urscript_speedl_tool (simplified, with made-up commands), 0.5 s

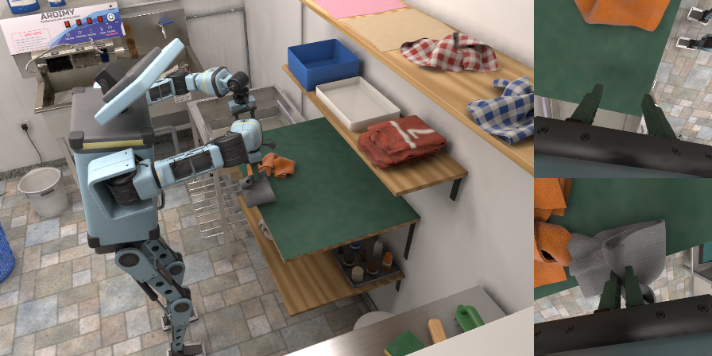R -104 1131 1382, 7 98 -18, 29 -19 -94, 8. L -148 1048 1653, 7 100 3, -95 8 -30, 57. Base. Camera 2092, -3 64 77, 100 5 0

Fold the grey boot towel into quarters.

right: speedl(in_tool([0.001, -0.059, 0.044, -0.19, 0.01, -0.01]), a=5)
right: rq_move(243)
left: speedl(in_tool([0.000, 0.000, 0.000, 0.00, 0.00, 0.00]), a=5)
left: rq_move(123)
set_base([0.000, 0.000, 0.000])
